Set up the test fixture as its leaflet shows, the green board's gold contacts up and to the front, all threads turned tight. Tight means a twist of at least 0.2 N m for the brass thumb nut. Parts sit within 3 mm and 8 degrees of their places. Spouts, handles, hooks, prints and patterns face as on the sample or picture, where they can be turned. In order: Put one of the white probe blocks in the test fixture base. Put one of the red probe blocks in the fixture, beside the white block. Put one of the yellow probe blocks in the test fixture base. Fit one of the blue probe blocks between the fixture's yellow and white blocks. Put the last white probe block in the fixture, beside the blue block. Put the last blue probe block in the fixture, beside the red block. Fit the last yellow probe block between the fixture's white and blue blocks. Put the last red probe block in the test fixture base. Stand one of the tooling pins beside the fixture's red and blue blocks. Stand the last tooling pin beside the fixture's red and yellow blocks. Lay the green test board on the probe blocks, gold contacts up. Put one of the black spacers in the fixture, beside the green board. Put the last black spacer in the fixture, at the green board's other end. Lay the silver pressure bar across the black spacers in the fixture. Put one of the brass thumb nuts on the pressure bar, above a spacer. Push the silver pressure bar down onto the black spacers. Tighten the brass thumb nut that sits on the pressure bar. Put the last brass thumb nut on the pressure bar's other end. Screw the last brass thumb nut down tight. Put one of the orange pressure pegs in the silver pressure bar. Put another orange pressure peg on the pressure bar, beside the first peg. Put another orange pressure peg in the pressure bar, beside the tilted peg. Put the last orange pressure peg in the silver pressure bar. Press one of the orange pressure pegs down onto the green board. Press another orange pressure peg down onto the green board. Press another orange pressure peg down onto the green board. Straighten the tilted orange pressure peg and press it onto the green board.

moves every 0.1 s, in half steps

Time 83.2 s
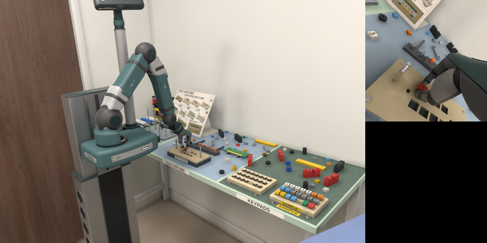C517 R496653615499600503576499565004t516532624i516557626m506545563e457517573

Rt500496500i499504500
hold
Rt500497500
Ri499502500
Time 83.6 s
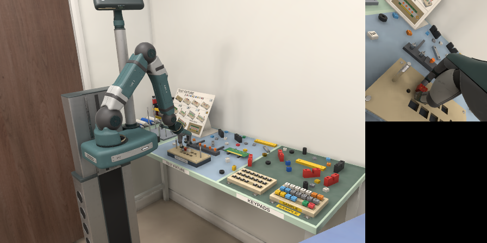C517 R496653615499600503576499565009t515528624i516560625m506545563e457517573

Ri500502500
Ri500502500
Rt501498500
R501492498
R501478498
R509458494501504498500t500503500i500502500m500500502
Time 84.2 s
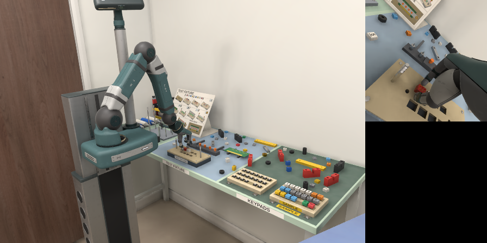C517 R496652615499600503576499565012t516526624i516562625m506545563e456516572

R522442486504510501500t499504500m500499506
R539444473505520503500m500499504
R556462463508528506500m500499506
R569478454511534505500m500501504
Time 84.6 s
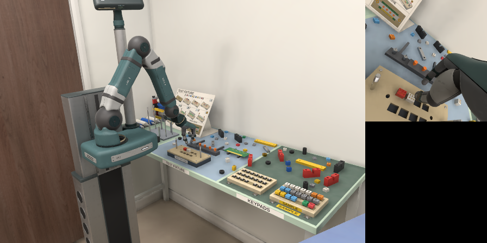C517 R503641610498600507584498554009t515530624i516564625m507544568e453510564

R574486451512536503500
R571492447512536503500m500500502
R569494443512534503500m500500502
R566496436511534502500
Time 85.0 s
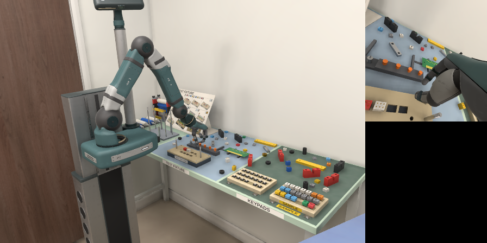C517 R516639601497599516594497533009t515530624i516564625m507544572e457510558

R563498431511534502500m500500502
R555500424512536501500
R546502416512536501500m500499501
R541504412512536501500
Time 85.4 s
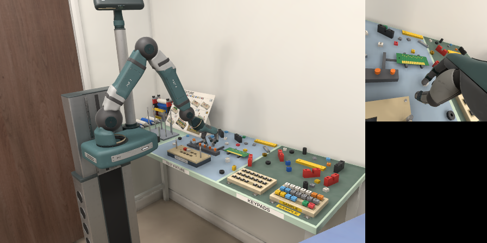C517 R530639585502597526600497505009t515530624i516564625m507544574e462512552

R543506413512536501500
R548512414513534499500
R554522416513534499500
R558526421513534499500
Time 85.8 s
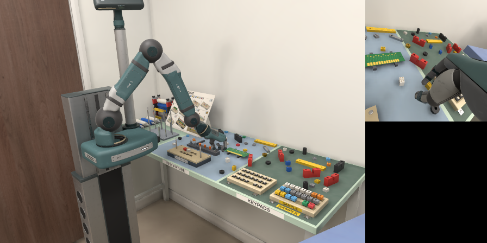C517 R540641569509594534598498478009t515530624i516564625m507544574e468515546

R558528428513530499500
R550526439511526498500
R535518454508518498500
R522510471504510498500
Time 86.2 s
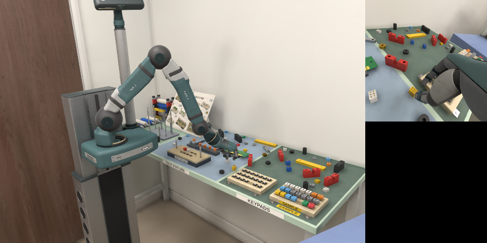C517 R551646557516591539592500460009t515530624i516564625m507544574e476521541

R509504487501504498500
hold
hold
hold
hold
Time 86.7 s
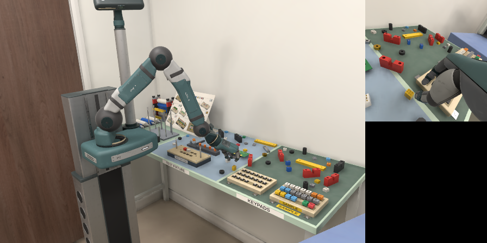C517 R552647555518590539591500458009t515530624i516564625m507544574e477522540

R503506507500498500500t500492500i500507500
R509514516500496500500
R513526523500494500500t500494500
R517536525500494500500
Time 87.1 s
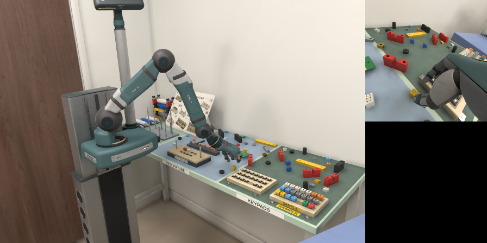C517 R554651559516591539592500461019t515523624i516571625m507544574e479524542

R509538518500496500500
R504534508500498500500
R501528503
R500522500
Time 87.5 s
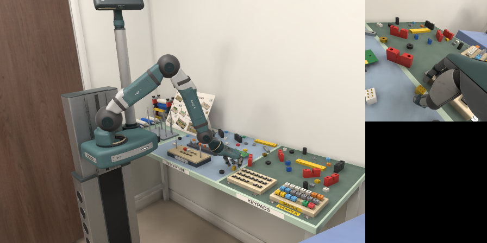C517 R555657561516591539593500462020t515522624i516571625m507544574e484530543

R500512500
hold
R498500499
hold
hold
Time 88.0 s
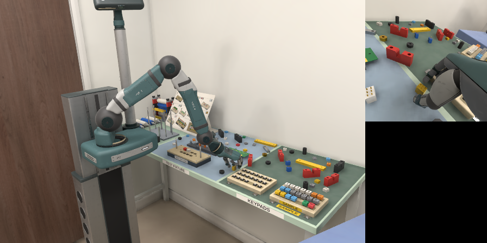C517 R555659561516591539593500462020t515522624i516571625m507544574e485531544

hold
R500500500t500506500i499495500
R502500501
Ri500495500
Rt500504500i500494500
